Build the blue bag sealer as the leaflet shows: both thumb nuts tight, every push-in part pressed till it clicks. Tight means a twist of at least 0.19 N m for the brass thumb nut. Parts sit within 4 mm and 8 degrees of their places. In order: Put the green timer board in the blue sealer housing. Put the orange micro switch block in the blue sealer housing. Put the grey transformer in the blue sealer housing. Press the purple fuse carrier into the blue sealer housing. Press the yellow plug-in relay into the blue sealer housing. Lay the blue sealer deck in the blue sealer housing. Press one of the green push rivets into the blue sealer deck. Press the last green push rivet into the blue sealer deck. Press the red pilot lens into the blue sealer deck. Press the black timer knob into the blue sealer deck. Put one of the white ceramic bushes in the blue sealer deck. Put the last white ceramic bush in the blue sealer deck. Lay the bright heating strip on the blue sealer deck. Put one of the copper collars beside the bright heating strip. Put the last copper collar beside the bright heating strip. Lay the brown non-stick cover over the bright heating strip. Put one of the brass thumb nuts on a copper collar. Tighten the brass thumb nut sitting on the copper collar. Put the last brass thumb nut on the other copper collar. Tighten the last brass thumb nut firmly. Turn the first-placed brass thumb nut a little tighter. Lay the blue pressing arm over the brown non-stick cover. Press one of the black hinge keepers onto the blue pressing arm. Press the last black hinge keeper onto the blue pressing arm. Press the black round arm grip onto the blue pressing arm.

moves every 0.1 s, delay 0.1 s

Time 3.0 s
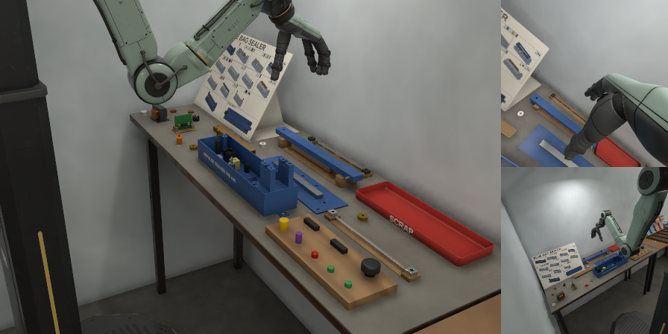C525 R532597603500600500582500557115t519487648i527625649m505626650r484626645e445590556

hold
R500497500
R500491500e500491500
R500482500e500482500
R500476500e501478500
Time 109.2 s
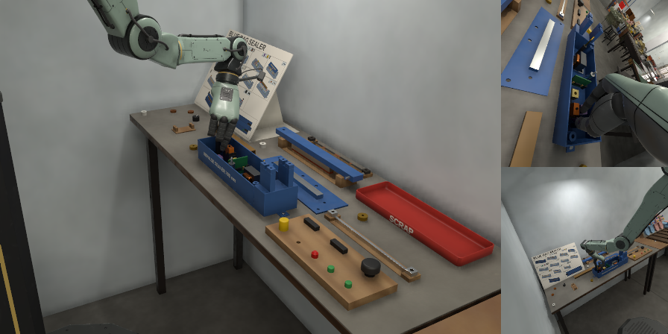C525 R483651608482598511502511401005t520539649i521574650m508552587r486549578e434568571

R501491497498497496500
R501488495498494495500
R502487493498491495500t500501499
R503489490498488495500t500502499
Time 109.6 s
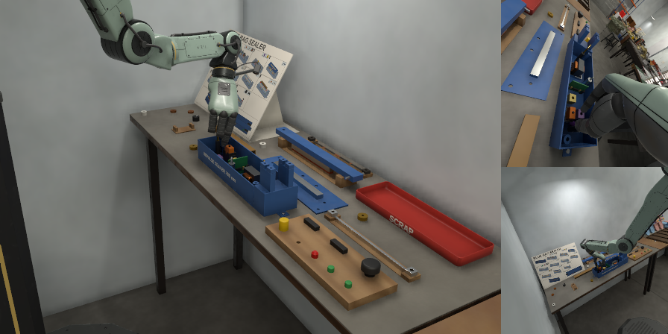C525 R484646606488599508509509401009t519536649i521574650m508552589r486548580e430571568

R503491488498486495500t500502500
R502493487498485495500
R501495487498484495500
R500498487498483495500
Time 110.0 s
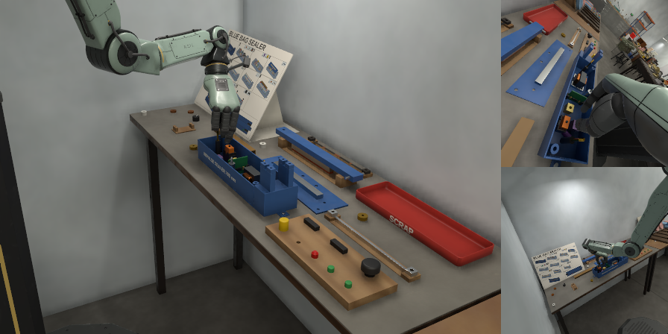C525 R485643601494600503531505405007t519538649i521574650m508552589r486548580e423575561

R499499487499484496500
R498500488499487497500
R498500490500489497500
R499500494500492498500
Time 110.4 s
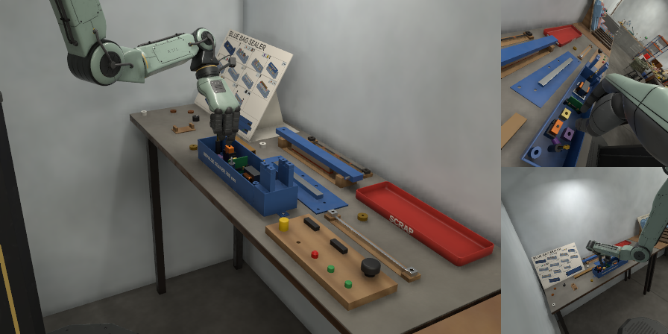C525 R485642595498600500552501415007t519538649i521574650m508552589r486548580e415579552

R499500496500496499500
R500500498500498499500
R500501499
hold
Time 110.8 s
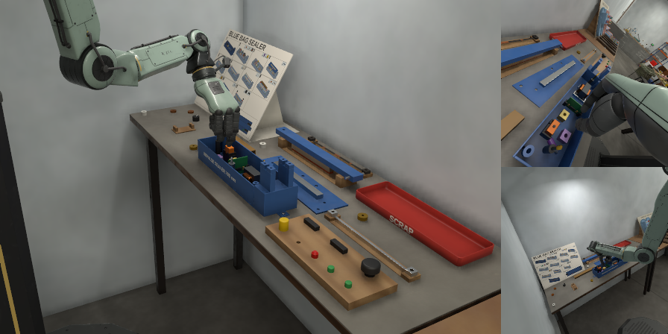C525 R485642594500600500557500418007t519538649i521574650m508552589r486548580e412580548

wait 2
R500499500
R500494500e501494501
R500488500e500487501
R500485500e500484501
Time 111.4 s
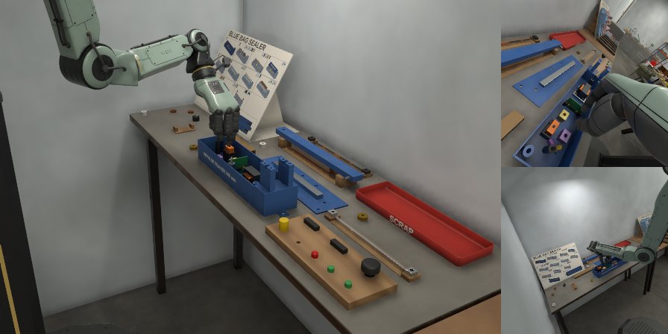C525 R485641594500600500557500418007t519538649i521574650m508552589r486548580e412579548

R500489500e500488501
hold
hold
hold
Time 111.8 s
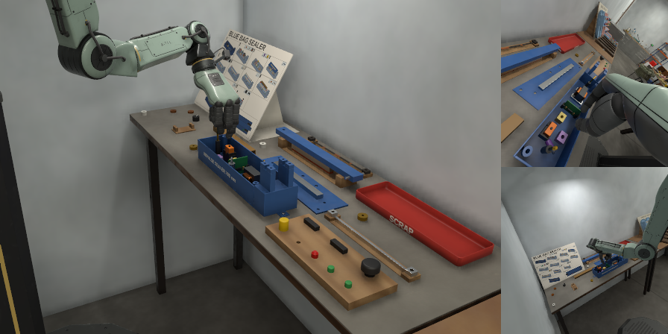C525 R485636594500600500557500418007t519538649i521574650m508552589r486548580e412574548

hold
R498500498500503500500i500501500
R496502497501505501500t500496500i499504500
R496503497501506501500t500493500i499507500
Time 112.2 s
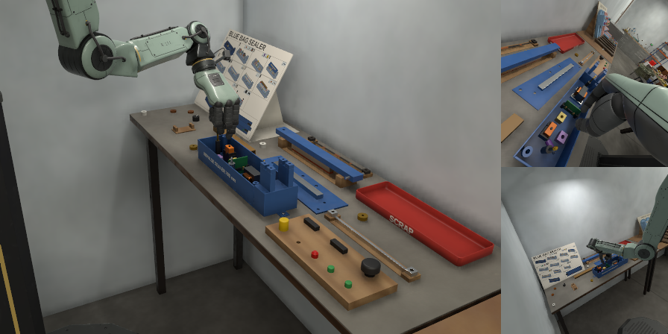C525 R484637594500600500556500417007t519538649i521574650m508552589r486548580e412574548

R496503496501506501500t500490500i498510500
R496502496501505501500t500489500i499511500
R496503496501505501500t500488500i499512500
R496503497501506500500t501488500i500512500
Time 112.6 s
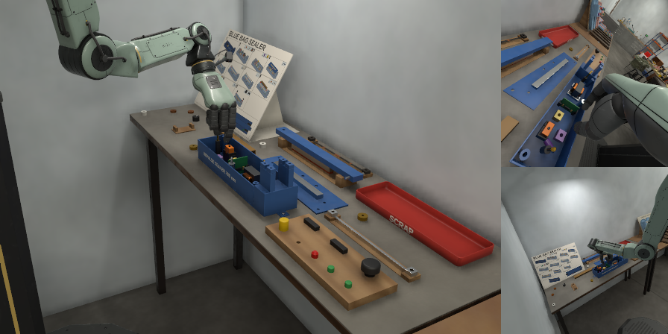C525 R483638592499600502549503413021t519528649i520584650m508552589r486548580e412574548

R496502497501506500500t500488500i500511500
R496502497502505501500t500488500i500511500
R497503497502505501500t500488500i500511500
R497503496501506501500t500489500i500511500
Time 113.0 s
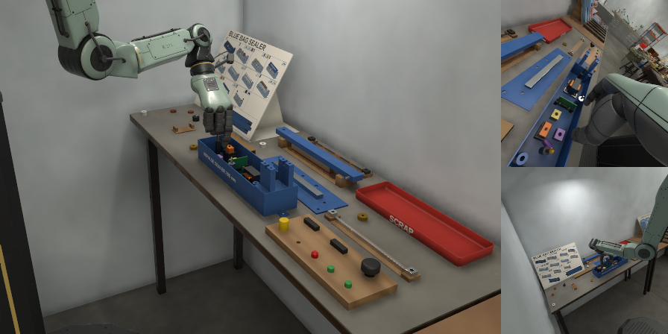C525 R481639591499600505541505409043t519514649i520599650m508552589r486548580e412574547

R497502497501505501500t500489500i500511500
R497502498501505501500t500489500i500511500
R497503497500505501500t500488500i500511500
R497503498500504500500t500489499i500510499
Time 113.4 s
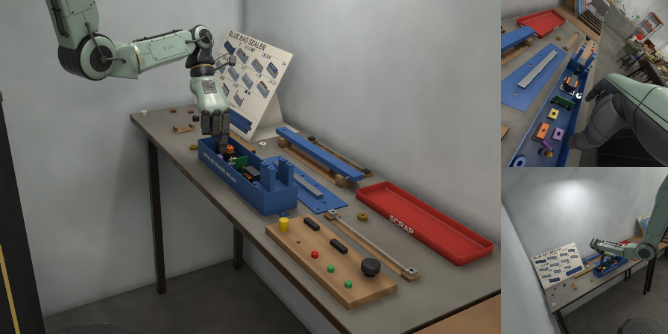C525 R479640589498600507533507406064t519500649i519613650m508552589r486548580e412574547

R497502498501504500500t500491498i500508498
R497502498501504501500
R498502498501504501500
R498502499500504501500
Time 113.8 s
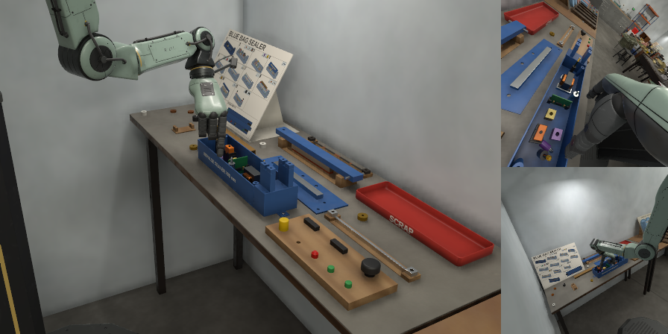C525 R478641589498600508527508404081t519488648i519622649m508552589r486548580e412574547

R498502499500503501500
R498502499500503500500
R498503498500503500500
R498503499500503501500
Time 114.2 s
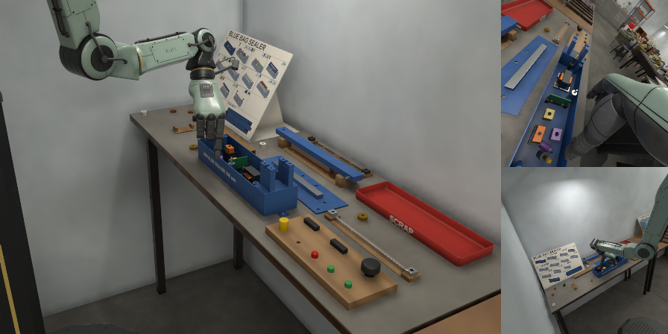C525 R477642588498600508521508403081t519487647i519622649m508552589r486548580e412574547

R499502499
R499502499500502500500
R498502500500503500500
R498502500500503501500
